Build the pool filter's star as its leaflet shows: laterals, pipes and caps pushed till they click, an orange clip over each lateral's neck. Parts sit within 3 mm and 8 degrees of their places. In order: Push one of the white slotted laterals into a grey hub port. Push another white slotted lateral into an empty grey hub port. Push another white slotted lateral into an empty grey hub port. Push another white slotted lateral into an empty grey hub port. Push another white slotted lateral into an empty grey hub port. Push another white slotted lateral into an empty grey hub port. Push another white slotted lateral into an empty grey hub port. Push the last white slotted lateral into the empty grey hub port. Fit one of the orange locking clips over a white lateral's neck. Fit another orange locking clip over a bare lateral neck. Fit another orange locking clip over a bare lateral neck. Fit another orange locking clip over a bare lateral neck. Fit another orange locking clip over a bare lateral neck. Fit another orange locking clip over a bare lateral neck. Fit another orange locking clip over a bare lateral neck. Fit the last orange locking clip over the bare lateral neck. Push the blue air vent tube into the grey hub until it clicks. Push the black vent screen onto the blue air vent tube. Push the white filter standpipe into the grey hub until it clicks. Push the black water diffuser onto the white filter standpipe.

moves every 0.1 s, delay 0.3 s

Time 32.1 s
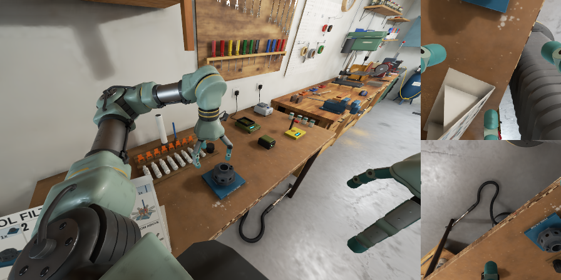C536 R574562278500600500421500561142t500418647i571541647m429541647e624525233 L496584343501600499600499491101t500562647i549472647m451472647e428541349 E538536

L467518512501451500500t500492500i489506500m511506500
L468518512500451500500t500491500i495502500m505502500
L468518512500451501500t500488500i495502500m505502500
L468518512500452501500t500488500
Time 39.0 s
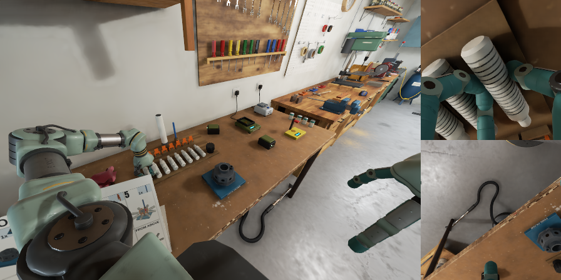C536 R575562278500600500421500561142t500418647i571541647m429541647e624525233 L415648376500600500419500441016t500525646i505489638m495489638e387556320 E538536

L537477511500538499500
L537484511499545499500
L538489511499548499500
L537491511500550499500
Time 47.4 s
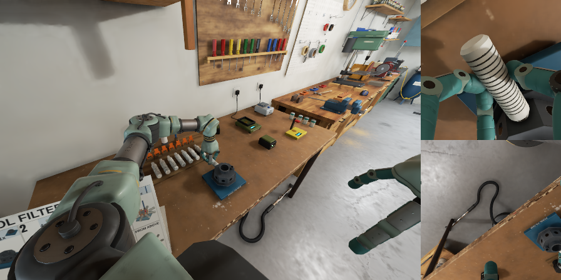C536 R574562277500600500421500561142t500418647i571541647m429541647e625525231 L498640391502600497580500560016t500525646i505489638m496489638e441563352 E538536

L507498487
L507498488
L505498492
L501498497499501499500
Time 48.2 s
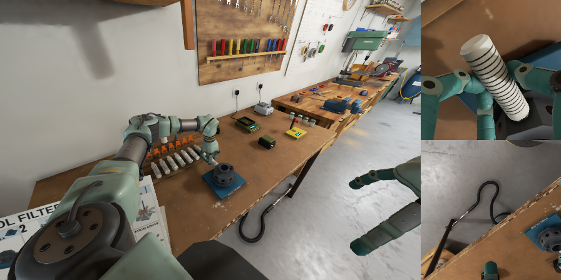C536 R575562277500600500421500561142t500418647i571541647m429541647e625525231 L498640391502600497580500560016t500525646i505490638m496489638e441564352 E538536

hold
hold
hold
hold
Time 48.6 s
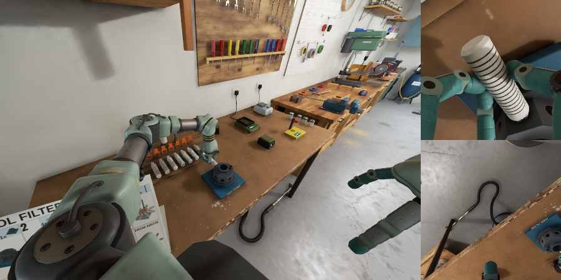C536 R574562278500600500421500561142t500418647i571541647m429541647e624525233 L497640393502600496579501561016t500525646i505489638m495489638e441564353 E538536

L500498499
hold
hold
hold
L500498499
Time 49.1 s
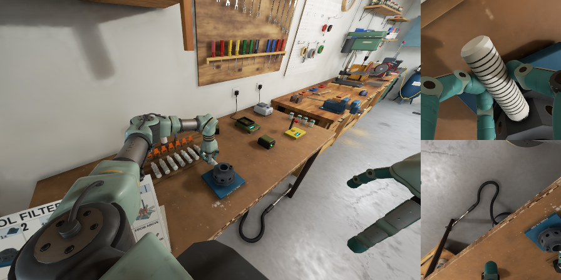C536 R574562278500600500421500561142t500418647i571541647m429541647e624525233 L497640393502600496580501560016t500525646i505489638m495489638e441564353 E538536

hold
Li474524470m527523469
Li474524469m526524468
Li474523469m526523468
Lt500462474i478521475m522521474
Lt500478489i494512494m506512493
Lt500498499i516500506m484500506
Lt500504501i524495509m476495509
Lt500504501i527494509m473495509
Li521496506m479496506
L498489498t500506500i511497501m488497501
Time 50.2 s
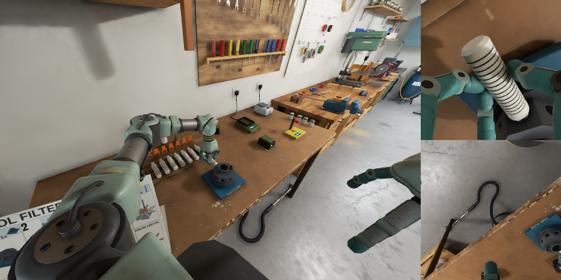C536 R574562278500600500421500561142t500418647i571541647m429541647e624525233 L497640393502600496580501560022t500527646i509488640m491488640e441564353 E538536

L496475499i502499500m498498500
L485466499500496500500i498499499m502499499
L472467497500489500500t500501500m504500499
L463475495500478501500i498500499
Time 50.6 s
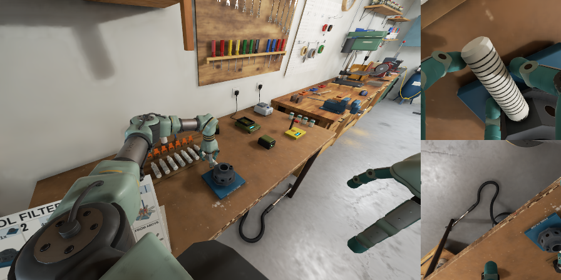C536 R574562278500600500421500561142t500418647i571541647m429541647e624525233 L497639393502600496580501560056t500532647i534483647m465483648e441564353 E538536

L460484493500467501500i498500500
L462489493500459502500
L465492493499454502500m501500500
L466493493499453502500
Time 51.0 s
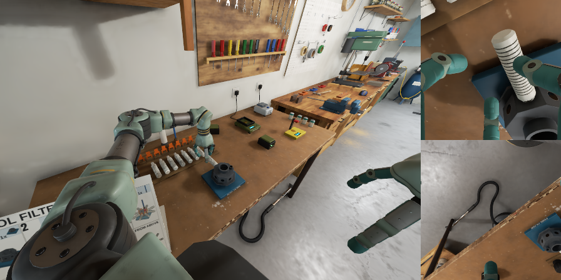C536 R574562278500600500421500561142t500418647i571541647m429541647e624525233 L489630393502600496572501570054t500534647i531483647m469483647e434559352 E538536

L466494493499452502500i499500500m502500500
L466494493500452502500m501500500
L466495493500451502500
L466495494500451502500
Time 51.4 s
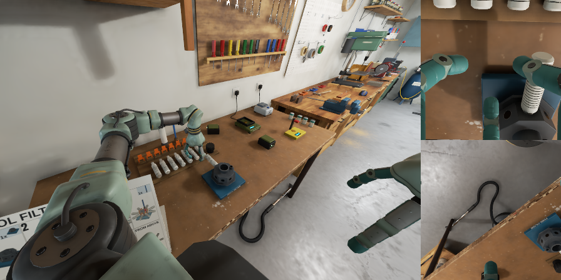C536 R574562278500600500421500561142t500418647i571541647m429541647e624525233 L479628391502600497533502594053t500534647i530483647m470483647e425559348 E538536

L466496494500451502500
L466496494500451502500
L466497493500452502500
L466498493500452501500
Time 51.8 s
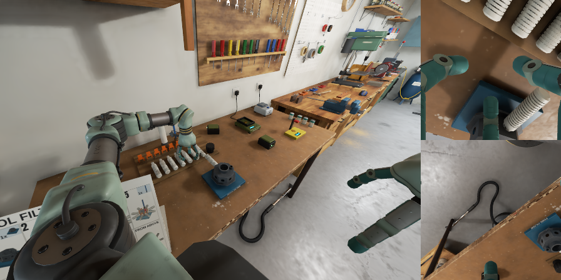C536 R574562278500600500421500561142t500418647i571541647m429541647e624525233 L468627389502600498483503599053t500534647i530483647m470483647e416559344 E538536

L466498493500452501500
L466498493500451501500
L466499493500451501500
L466499494500451501500
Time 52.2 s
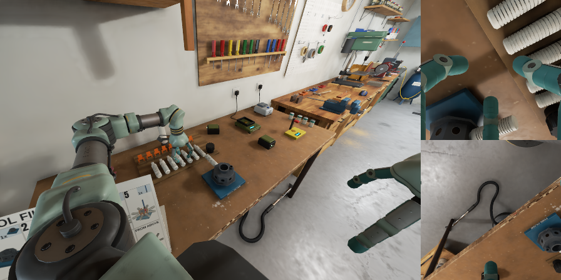C536 R574562278500600500421500561142t500418647i571541647m429541647e624525233 L458627388501600498438502578053t500534647i530483647m470483647e408559340 E538536

L466501494500451501500
L466501494500451501500
L466503493500452501500
L466503493501452501500
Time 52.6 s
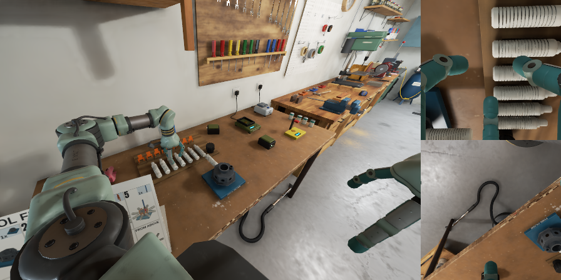C536 R574562278500600500421500561142t500418647i571541647m429541647e624525233 L448627386501600499408501538053t500534647i530483647m470483647e402559335 E538536

L466505493501452501500
L466508493501453501500
L465513493500456501500
L468520494500465501500
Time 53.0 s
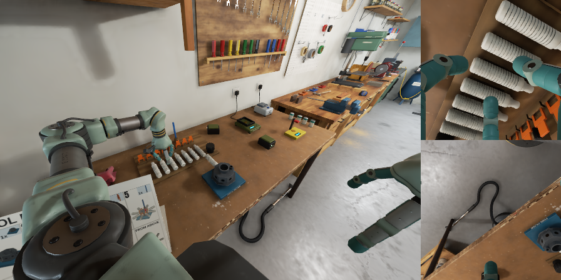C536 R574562278500600500421500561142t500418647i571541647m429541647e624525233 L438628385501600499401501489053t500534647i530483647m470483647e396558330 E538536

L475527495500476500500
L483526496
L491517498501494500500
L496508498
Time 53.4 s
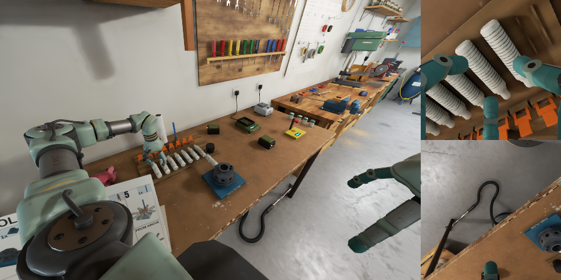C536 R575562278500600500421500561142t500418647i571541647m429541647e624525233 L428633383500600500415500448053t500534647i530483647m470483647e392557326 E538536

hold
hold
hold
hold
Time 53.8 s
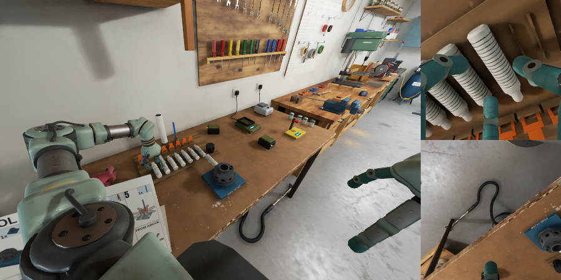C536 R575562278500600500421500561142t500418647i571541647m429541647e624525233 L425639383500600500419500441053t500534647i530483647m470483647e391557325 E538536

hold
L501498499
L502498499
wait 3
L500500498
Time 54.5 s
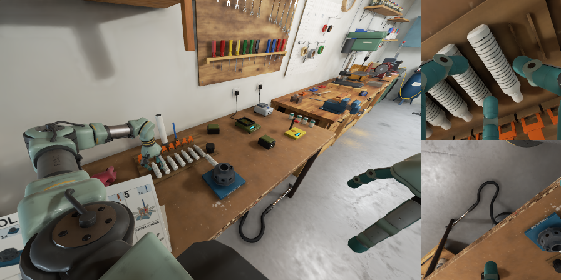C536 R575562278500600500421500561142t500418647i571541647m429541647e624525233 L425639383500600500419500441053t500534647i530483647m470483647e391557325 E538536

L500507498
L500515498
L500521498
L500523499
L500521499500500500500
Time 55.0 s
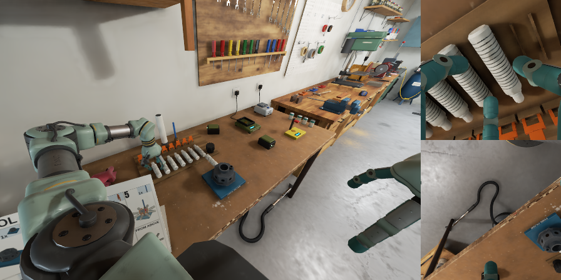C536 R575562278500600500421500561142t500418647i571541647m429541647e624525233 L425640383500600500419500441053t500534647i530483647m470483647e391557325 E538536

L500517498
L500510498
hold
hold
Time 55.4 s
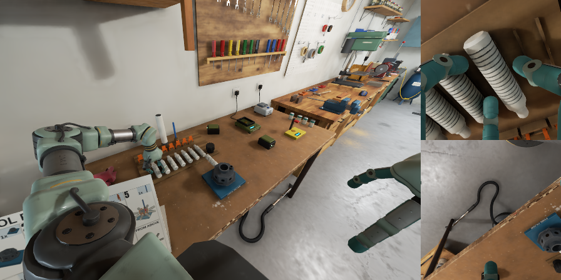C536 R575562278500600500421500561142t500418647i571541647m429541647e624525233 L425647383500600500419500441053t500534647i530483647m470483647e392559326 E538536

Lt500495500i496503500m504502500
Lt500488500i489506500m511506500
Lt500488500i489506500
Lt500495499i493504498m506504498
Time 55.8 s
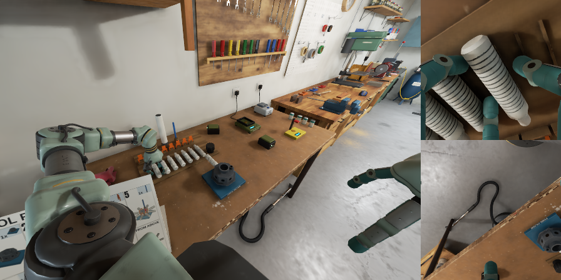C536 R575562278500600500421500561142t500418647i571541647m429541647e624525233 L425649383500600500419500441052t500534647i530483647m470483647e393560327 E538536

Lt500479489i475516484m525516484
Lt500464476i461525465m539525465
Lt500458469i459526456m541526456
Li471523467m529523467
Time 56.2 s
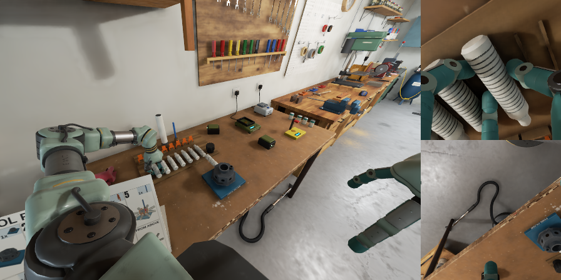C536 R575562278500600500421500561142t500418647i571541647m429541647e624525233 L425649383500600500419500441034t500526647i520487647m479486646e393560327 E538536

Lt500476484i472514475m528515476
Lt500479487i474513479m525513480
Lt500511507i508494509m491494509
Lt500497499i493502498m506503499
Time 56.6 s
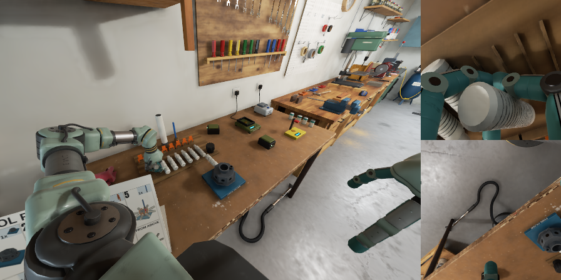C536 R575562278500600500421500561142t500418647i571541647m429541647e624525233 L425649383500600500419500441000t500508637i505499635m495498635e393560327 E538536

Lt500490494i487505492m513506493
Lt500489494i488506492m512506492
Lt500497497i496501497m504501497
Lt500513503i510493504m489493504
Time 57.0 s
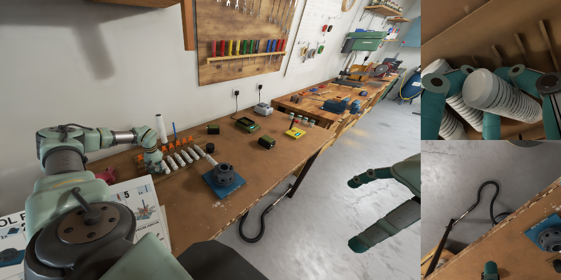C536 R575562278500600500421500561142t500418647i571541647m429541647e624525233 L425649383500600500419500441000t500510642i506498641m494498640e393560327 E538536

Lt500521505i520487506m479487506
Lt500521505i520487506m479488506
hold
Li507496501
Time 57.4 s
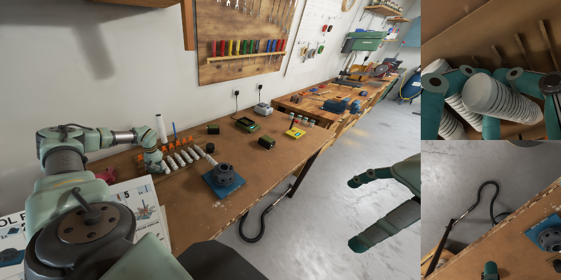C536 R575562278500600500421500561142t500418647i571541647m429541647e624525233 L425649383500600500419500441008t500514643i510495642m490495642e393560327 E538536

Lt500502500
hold
hold
hold
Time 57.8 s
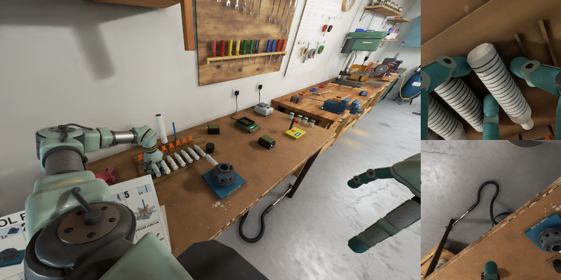C536 R575562278500600500421500561142t500418647i571541647m429541647e624525233 L425649383500600500419500441047t500531647i527484647m473485647e393560327 E538536

L498498503
L496498506t500496500i496502500m504502500
Lt500488500i490506500m510505500
Lt500491497i488507496m512506496
L499498501t500501500i498501500m501500500
Lt500492497i493505497m506505497
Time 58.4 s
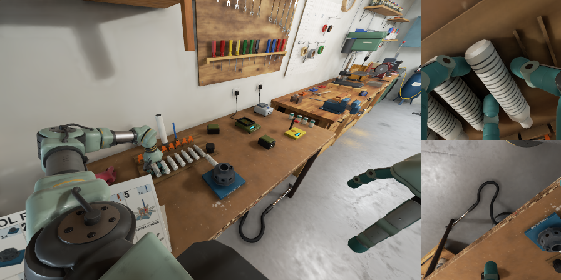C536 R575562278500600500421500561142t500418647i571541647m429541647e624525233 L424649384500600500419500441044t500530647i526485647m474485647e393560327 E538536

Lt500477491i479514489m521514489
Lt500466482i465522473m536522473
Lt500463478i465524468m536524468
Lt500461476i478524478m522523478
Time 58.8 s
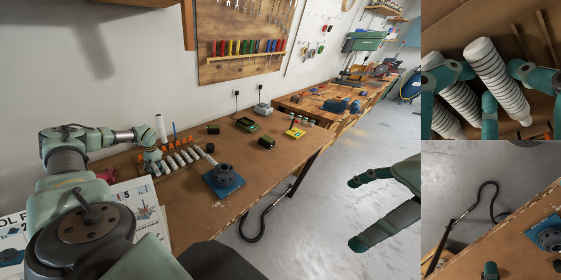C536 R575562278500600500421500561142t500418647i571541647m429541647e624525233 L424649385500600500419500441032t500526646i519487646m481487646e394560328 E538536

Lt500463478i477521478m524521477
Li477521478
hold
hold
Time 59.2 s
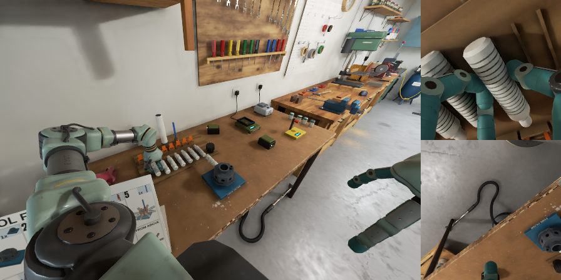C536 R575562278500600500421500561142t500418647i571541647m429541647e624525233 L424649385500600500419500441017t500525646i505489639m495489640e394560328 E538536

L501485498
L505472499
L518461502500504500500
L532459506500510500500
L542463509501521501500i478521478m523521477
L546470511501531502500e522501521
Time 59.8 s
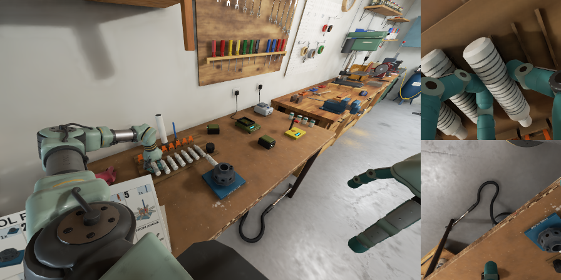C536 R575562278500600500421500561142t500418647i571541647m429541647e624525233 L424646385500600500419500441017t500525646i505489640m495489640e393560327 E538536

L544477511502540502500e524500523
L542482511502545503500
L541484510502548503500
L540485510501549504500
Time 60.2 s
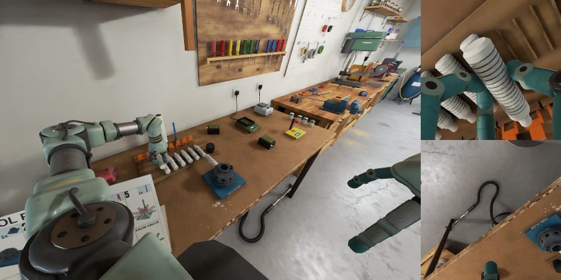C536 R575562278500600500421500561142t500418647i571541647m429541647e624525233 L434636388499600501411500455017t500525646i505489639m495489640e396559330 E538536

L540486510501549504500
L540487510501549504500
L541488509500549504500
L541489509500550505500
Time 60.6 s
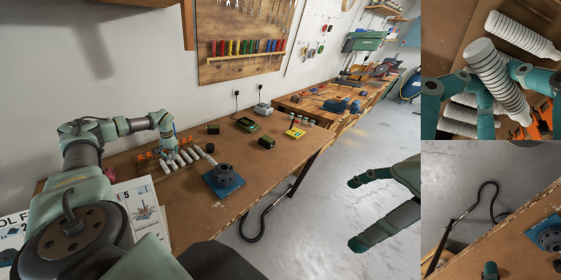C536 R574563278500600500421500561142t500418647i571541647m429541647e624525233 L446631391497600503400497501017t500525646i505489639m495489640e403559336 E538536

L541489509500550505500
L541489509500550506500
L541489509500549506500
L541490509499549506500
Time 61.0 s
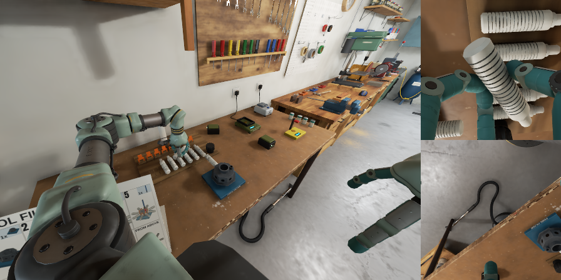C536 R574562278500600500421500561142t500418647i571541647m429541647e624525233 L458628395495600505413493550017t500525646i505489639m495489640e412559342 E538536

L541490509499549506500e540490517
L541491508499549507500
L542491508499549507500
L542492507498549507500
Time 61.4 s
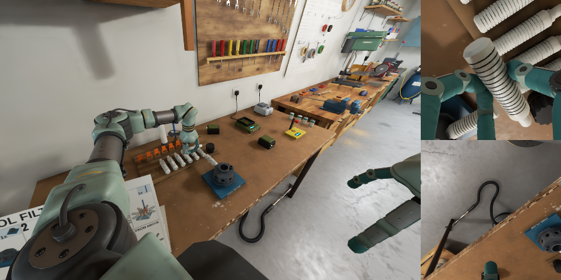C536 R574562278500600500421500561142t500418647i571541647m429541647e624525233 L470625398492599508450489586017t500525646i505489639m495489640e422557347 E538536

L542493506497549508500
L542493506497549508500
L542494505497549508500
L542494505497549508500
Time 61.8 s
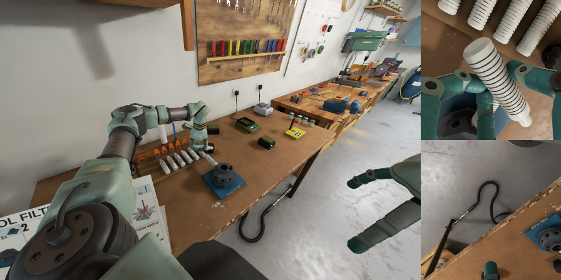C536 R574563278500600500421500561142t500418647i571541647m429541647e624525233 L483623401490599511499489599017t500525646i505489639m495489640e433555352 E538536

L542495503497549509500
L543495503497549509500
L543496502496549509500
L543497501496549510500
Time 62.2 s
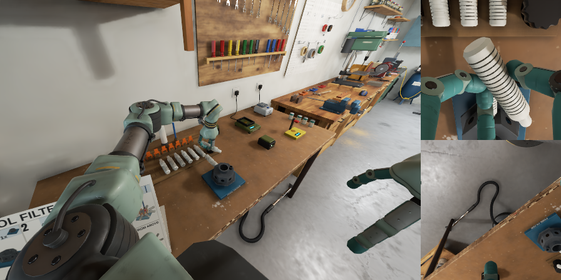C536 R574563278500600500421500561142t500418647i571541647m429541647e624525233 L495622404488598513548495588017t500525646i505489639m495489640e446552354 E538536

L543498500495548510500
L543499499495548510500
L543500497495548511500
L542502496495548511500
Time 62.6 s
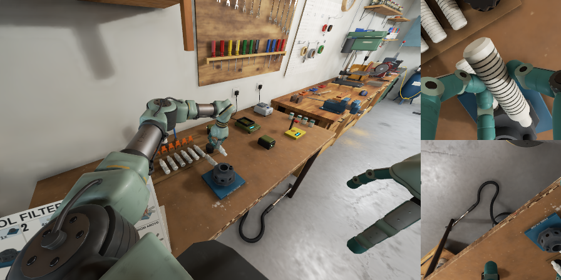C536 R574563278500600500421500561142t500418647i571541647m429541647e624525233 L508621405486598515584504553017t500525646i505489639m495489640e459550355 E538536

L542504494495548511500
L541505493494548511500
L541508491494548512500
L540510488493548512500
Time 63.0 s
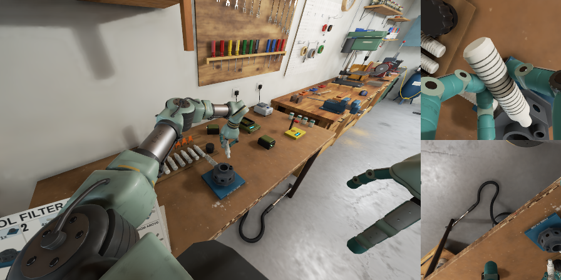C536 R574563278500600500421500561142t500418647i571541647m429541647e624525233 L520622405483597518599516506017t500525646i505489639m495489640e474550354 E538536

L540516484494545512500
L538521480494541511500
L532530477495532509500
L523535476497523506500
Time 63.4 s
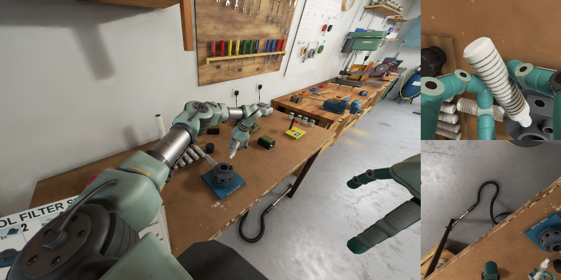C536 R574563278500600500421500561142t500418647i571541647m429541647e623525233 L533624404481596521587526458017t500525646i505489639m495489640e488552350 E538536

L508533477498513503500
L496524481
L491513487t500464479i478521479m524522476
L492505492500501500500
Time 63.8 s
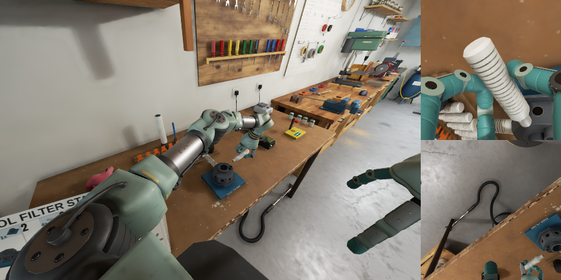C536 R574563278500600500421500561142t500418647i571541647m429541647e623525233 L543632398479595522562531428017t500525646i505489639m495489640e499557346 E538536

hold
hold
hold
hold
